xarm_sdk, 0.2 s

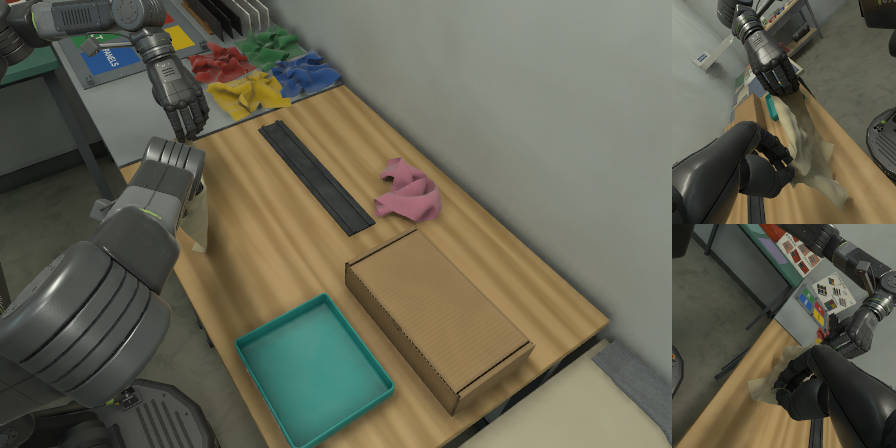R 373 -15 201, 14 5 -99, -3 100 4, 0, tips 14 45 122, 22 57 125, 4 56 125, -13 51 122, -28 53 110. L 450 168 208, 1 -7 -100, 0 100 -7, 0, tips 17 -43 123, 22 -58 126, 4 -56 125, -13 -51 122, -28 -53 109. Base. Camera 278 -645 841, 35 55 -76, 84 -54 0
right.set_servo_cartesian([373.1, -14.7, 200.6, 177.5, 8.0, -178.7])
right.set_gripper_position(0)
right.move_thumb(13.8, 45.5, 122.3)
right.move_index(21.8, 56.5, 125.4)
right.move_middle(3.6, 55.8, 124.8)
right.move_ring(-12.9, 50.8, 121.9)
right.move_little(-27.5, 53.1, 109.6)
left.set_servo_cartesian([450.0, 167.6, 208.3, -176.2, 0.7, -179.7])
left.set_gripper_position(0)
left.move_thumb(16.9, -43.3, 122.8)
left.move_index(21.5, -57.7, 125.9)
left.move_middle(4.2, -55.8, 125.0)
left.move_ring(-12.7, -51.0, 121.8)
left.move_little(-27.5, -52.5, 109.2)
base.move(0.0, 0.0, 0.0)

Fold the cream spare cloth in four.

right.set_servo_cartesian([390.9, -20.8, 193.6, 176.8, 7.8, -179.8])
right.move_thumb(17.0, 59.2, 116.3)
right.move_index(20.4, 44.8, 120.6)
right.move_middle(4.0, 51.4, 122.7)
right.move_ring(-12.8, 50.5, 121.8)
right.move_little(-27.7, 53.4, 109.6)
left.set_servo_cartesian([472.3, 160.0, 200.0, -176.2, 2.4, -179.7])
left.move_thumb(16.9, -57.5, 116.7)
left.move_index(20.4, -45.0, 120.7)
left.move_middle(4.8, -50.6, 122.9)
left.move_ring(-12.7, -50.9, 121.8)
left.move_little(-27.6, -52.4, 109.2)
